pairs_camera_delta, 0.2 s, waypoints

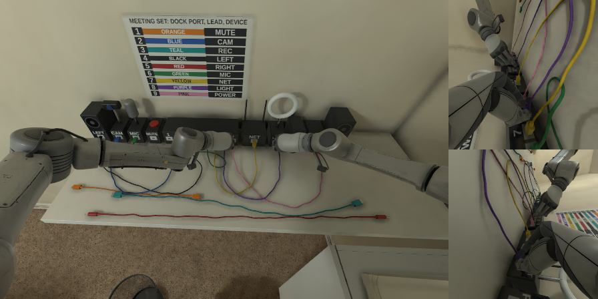R 224 -14 818, 0 -2 100, -100 -6 -1, 3, tips 16 38 135, 19 64 137, 7 49 67, -11 47 60. L 1 -22 826, 7 -4 100, -100 4 7, 3, tips 16 -37 135, 17 -63 135, 7 -49 67, -12 -47 60. Base. Head 0 47. Camera 633, 0 -68 -73

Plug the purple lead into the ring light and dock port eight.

R: position x=+0 y=-1 z=+2 grip=-3 thumb thumb_x=+5 thumb_y=+21 thumb_z=-7 index index_x=+1 index_y=-21 index_z=-8 middle middle_x=+0 middle_y=+0 middle_z=+0 ring ring_x=+0 ring_y=+0 ring_z=+0 | L: position x=+0 y=-2 z=+2 grip=-3 thumb thumb_x=+5 thumb_y=-31 thumb_z=-13 index index_x=+6 index_y=+30 index_z=-14 middle middle_x=+0 middle_y=+0 middle_z=+0 ring ring_x=+0 ring_y=+1 ring_z=+0 | base forward=+0 left=+0 turn_left=+0.0 | head pan=-0.1 tilt=+0.0
